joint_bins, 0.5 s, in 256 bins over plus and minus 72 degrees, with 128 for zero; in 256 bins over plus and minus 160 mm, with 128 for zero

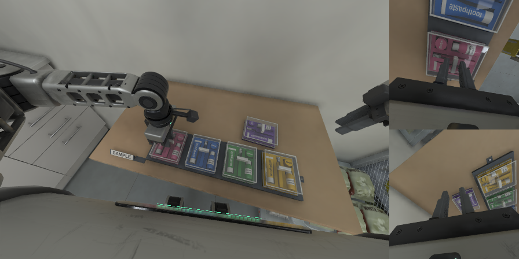R joints 125 87 -122 114 -81 84 141, 365 -376 137, 7 16 -98, -91 42 0, 24. L joints 74 42 -89 129 74 -90 -12, 312 122 42, 0 0 -100, -99 14 0, 21. Torso joints 392. Base. Head 7 56. Camera 110 8 431, 55 7 -83, 12 -99 0

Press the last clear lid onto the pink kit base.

128 128 128 128 128 128 128 55 135 132 136 132 139 122 136 50 128 128 128 128 128 128
